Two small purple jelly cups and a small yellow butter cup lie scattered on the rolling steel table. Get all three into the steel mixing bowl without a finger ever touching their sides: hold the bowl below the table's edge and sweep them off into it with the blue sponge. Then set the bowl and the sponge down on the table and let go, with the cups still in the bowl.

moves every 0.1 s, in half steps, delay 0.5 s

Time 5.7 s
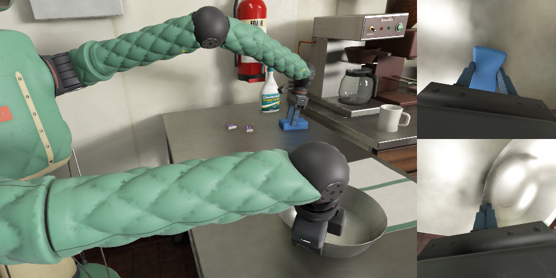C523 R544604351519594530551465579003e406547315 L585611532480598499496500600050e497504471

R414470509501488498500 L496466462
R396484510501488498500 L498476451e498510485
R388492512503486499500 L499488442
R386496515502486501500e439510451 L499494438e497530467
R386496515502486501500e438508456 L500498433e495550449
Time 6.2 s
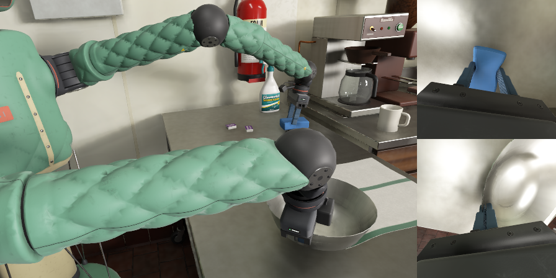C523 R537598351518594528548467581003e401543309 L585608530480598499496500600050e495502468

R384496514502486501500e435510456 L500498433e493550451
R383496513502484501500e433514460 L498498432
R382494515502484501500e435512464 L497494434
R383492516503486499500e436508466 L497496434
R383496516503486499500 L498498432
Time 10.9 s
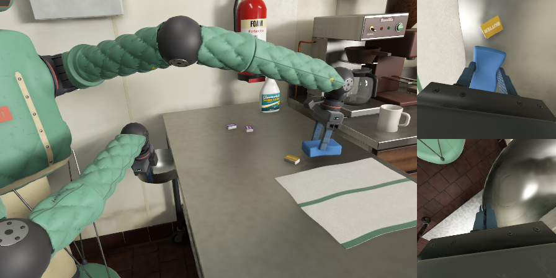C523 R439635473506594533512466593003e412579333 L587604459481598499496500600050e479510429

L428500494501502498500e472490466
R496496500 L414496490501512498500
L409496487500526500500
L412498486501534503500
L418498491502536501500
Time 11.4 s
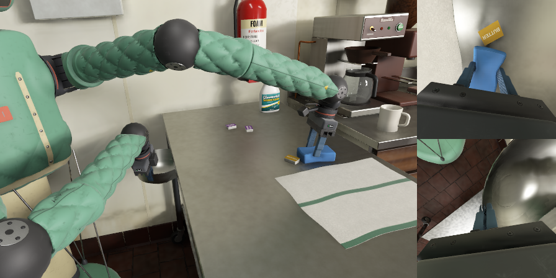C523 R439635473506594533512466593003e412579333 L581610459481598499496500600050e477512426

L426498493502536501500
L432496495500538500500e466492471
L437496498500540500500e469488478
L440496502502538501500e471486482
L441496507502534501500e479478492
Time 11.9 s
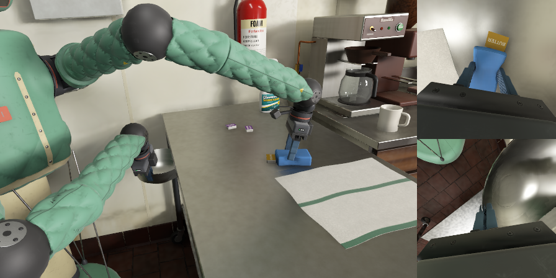C523 R439635473506594534512466593003e411580332 L560610456482598502514500599050e463504413

L443496516502528501500e488460507
L435496532500516500500e501438529
L425498543e499444528
L417496552e495458518
L417498552e500456526
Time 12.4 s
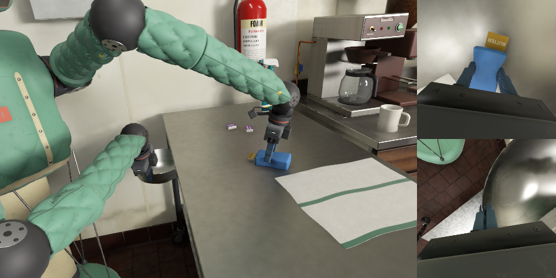C523 R439635473506594534512466593003e411580333 L543610456484598509546500589050e451497404

R498496499 L417496552e502454530
L416498553501500503500e500468522
L416496553e497482512
L419496553e498486511
L430496550500490500500e505490510
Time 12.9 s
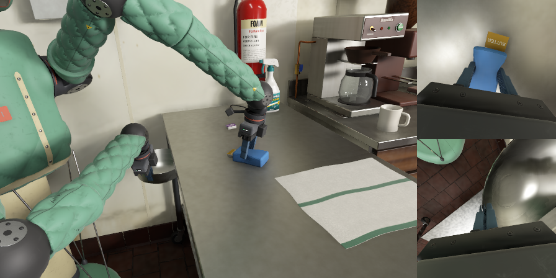C523 R439635473506594534512466593003e411580333 L523610467485598510555500583050e446477410

L441498548500478500500e512498510
L450498544500470500500e518508509
L454498542502464501500e520508510
L454496539502462501500e520508510
L450498534500464500500
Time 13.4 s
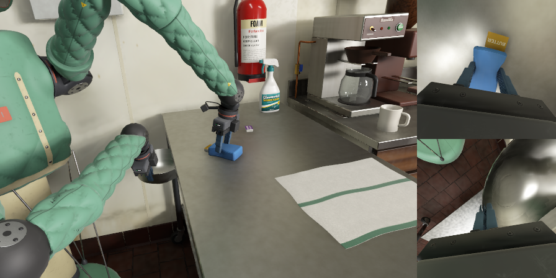C523 R439635473506594534512466593003e411580333 L505610479484598510555500584050e444468415

L440498528500472500500
L431498522500482500500
L425496516e495492504
L425498514
L429498511
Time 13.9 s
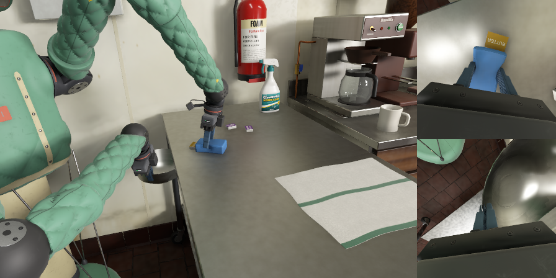C523 R439635473506594534512466593003e411580333 L492610490482598505528500596050e446465419

L434498510
L448498507e497496501
L462498507
L478498505
L490498501
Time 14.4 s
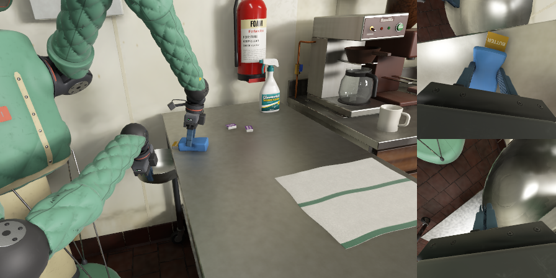C523 R439635473506594534512466593003e411580332 L473610496481598503517500599050e444460422

hold
hold
L507490497
L521482497
L543470496500498500500
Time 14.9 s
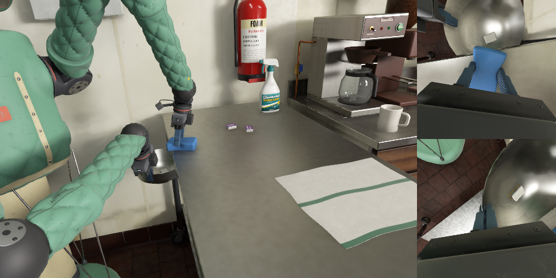C523 R439635473506594534512466593003e411580333 L465610497481598503517500599050e444458424

L563464502500496500500
L581472518500492500500e529520507
L593486536500486500500e556528524
L599496546500482500500e571538531
L597498548501482498500e568542531
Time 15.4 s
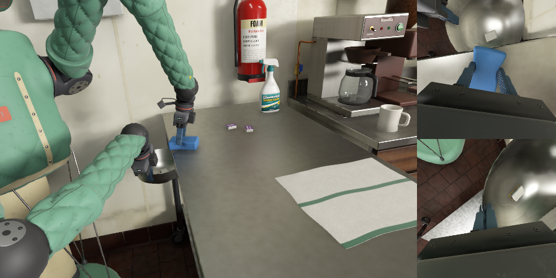C523 R439635473506594534512466593003e411580332 L468608497481598503517500599050e442458423

L597496548501482498500
L593496548499482497500
L595494549499482497500e568546541
L595496549501484498500e566546545
L597496548501484498500e564550545
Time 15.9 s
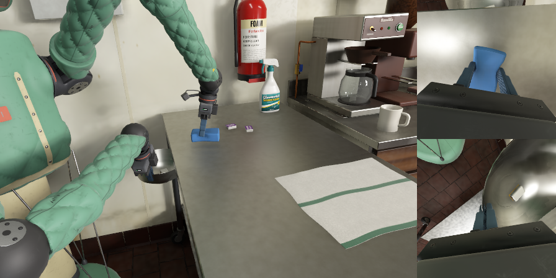C523 R439635473506594534512466593003e411580333 L492604504480598501506500600050e450461427

L597498548501482498500e563554547
L596496547500482500500e561554549
L596496550498482499500e563556554
L596496550499482497500e560558555
L593496548501482498500e556558557
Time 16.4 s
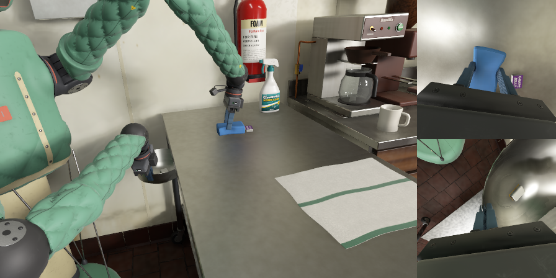C523 R439635473506594534512466593003e411580332 L520604518481598498488500599050e469472440

L588496544501484498500
L578496538501486498500
L555496528499490497500
L532494516499494497500
L512496508
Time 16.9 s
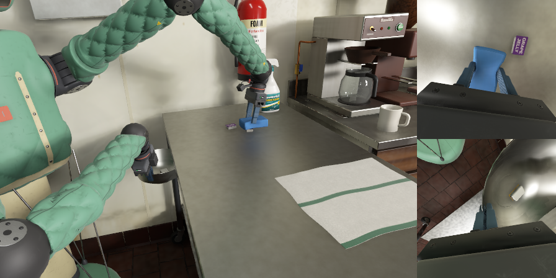C523 R439635473506594534512466593003e411580332 L546604531481598495472500596050e483483454

L503496499
hold
L498496499
L496498500
L494508498
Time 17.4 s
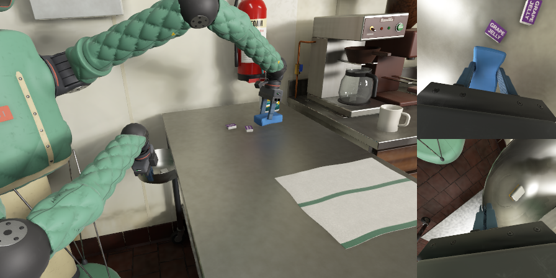C523 R439635473506594534512466593003e411580332 L559604538482598493464500593050e489490462

L490518496e511526505
L481526493e509524501
L467526488
L450514482
L437502476
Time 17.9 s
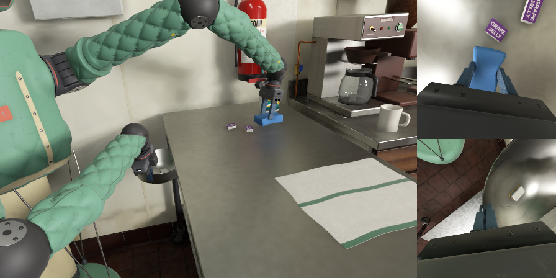C523 R439635473506594534512466593003e411580332 L559604538482598493465500594050e489490462

L421496471500498500500e480486464
L410498466e475482461
L406498466e472482458
L404498465e470484455
L405496463e470484457
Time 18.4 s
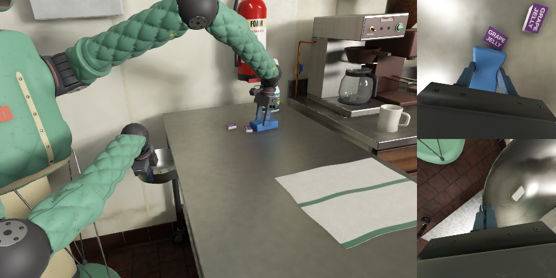C523 R439635473506594534512466593003e411580332 L552610535483598493465500594050e488490460

L405496463e469484459
L404498465e470486462
L404498465e468486461
L402496464e467486462
L404496465e467486462
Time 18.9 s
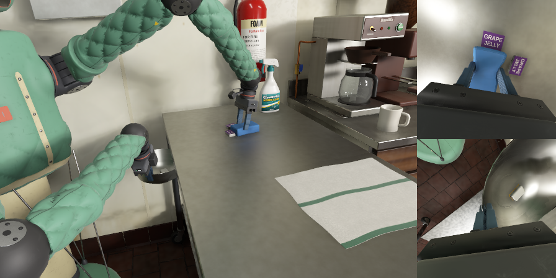C523 R439635473506594534512466593003e411580332 L526610525483598493464500593050e477479447

L405498463e466488464
L407498464e466488464
L404498465e463488465
L406498466e465490466
L418498469e469494471
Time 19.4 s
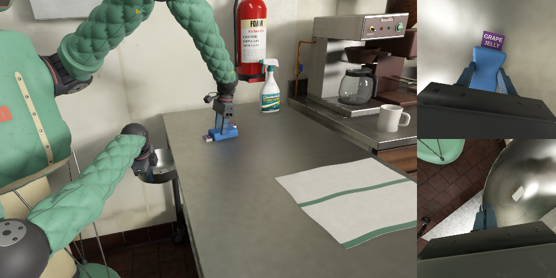C523 R439635473506594534512466593003e411580332 L502610516483598493464500593050e467471437

L427498473e474496474
L435498475e476498475
L440498478e479498477
L450498482
L463496488
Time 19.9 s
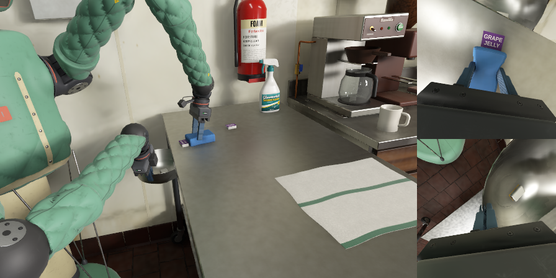C523 R439635473506594534512466593003e411580332 L479610507483598493464500593050e456465430

L487488499
L507478507
L529466521500498500500
L545462534500496500500e512498515
L565474546500494500500e536508530
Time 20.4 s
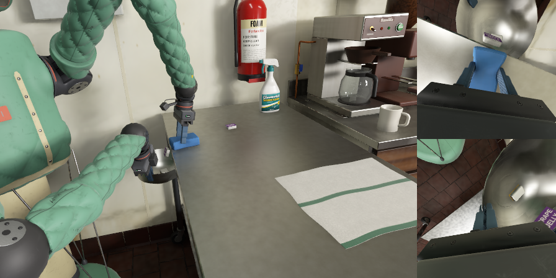C523 R439635473506594534512466593003e411580332 L465610502483598493464500593050e450462426

L580488556500494500500e556524538
L587496560500494500500e564534541
L589498562500494500500e563538543
L588498563501494498500e562540544
L588496563501494498500e561540546
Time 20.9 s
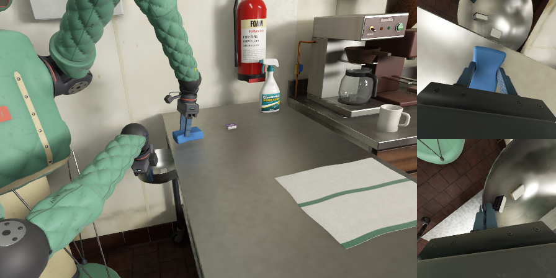C523 R439635473506594534512466593003e411580333 L472604507483598493462500593050e450460428

L588496563501494498500e560542548
L587496560501494498500e557544548
L587498560501494498500e555546547
L587496560501494498500e555548552
L588498563500494500500e554552556
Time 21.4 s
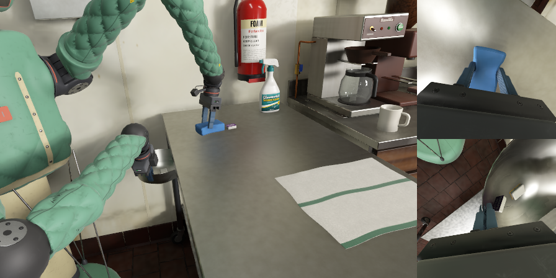C523 R439635473506594534512466593003e411580332 L496604523482598492457500590050e464465440

L587496560501494498500e550550556
L579496555501494498500
L572496551499494497500
L550496537
L529496521501498498500
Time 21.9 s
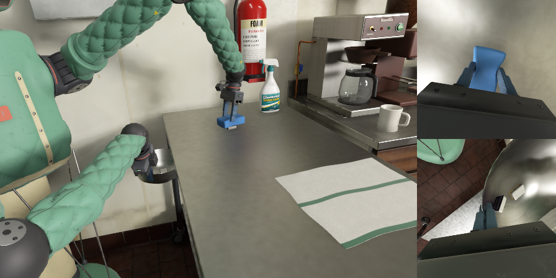C523 R439635473506594534512466593003e411580332 L520604539483598491452500588050e478473454

L512494508501498498500
L502496501
hold
hold
L496508500
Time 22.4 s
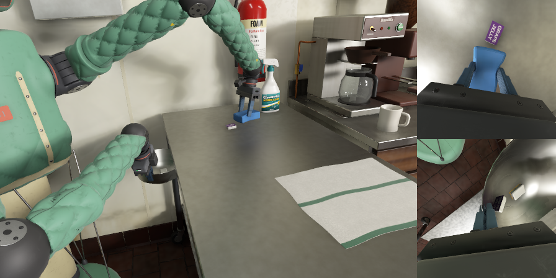C523 R439635473506594534512466593003e411580332 L539604552483598490448500585050e488483467

L490520496e511522505
L480528490
L471524482
L457514475
L445502467
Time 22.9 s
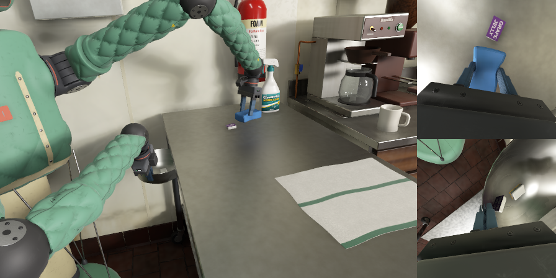C523 R439635473506594534512466593003e411580332 L539604553484598490448500585050e488483468

L429498459e480488464
L420498451e475482461
L415498451e473482457
L414496450e472484454
L413498447e471486453
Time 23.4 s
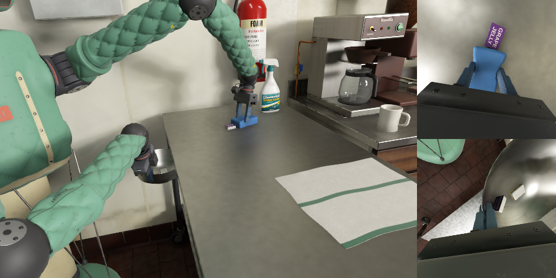C523 R439635473506594534512466593003e411580332 L533610549484598490448500585050e488484465

L413498447e470486455
L415496448e468488453
L414496450e469488456
L414498450e468490458
L414498450e466488460
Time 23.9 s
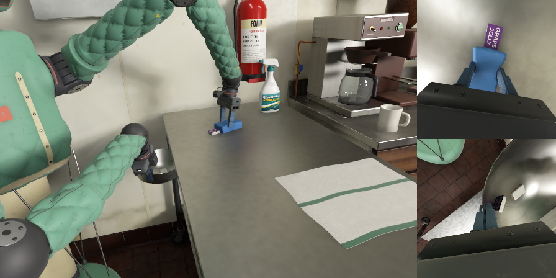C523 R439635473506594534512466593003e411580332 L512610536484598490448500585050e480476455

L414498450e464490456
L418498450e465492459
L426498455e469494463
L435498464e474496467
L441498467e476498471
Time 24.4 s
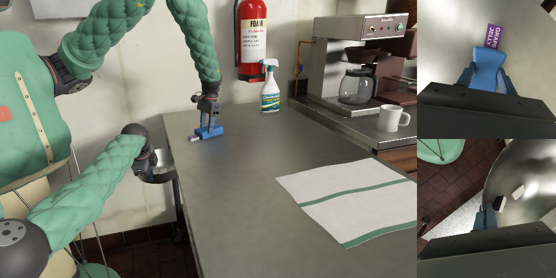C523 R439635473506594534512466593003e411580332 L490610522484598490448500585050e469468444

L445498467e476500471
L457498475e480502475
L469498482e487506480
L480498490
hold
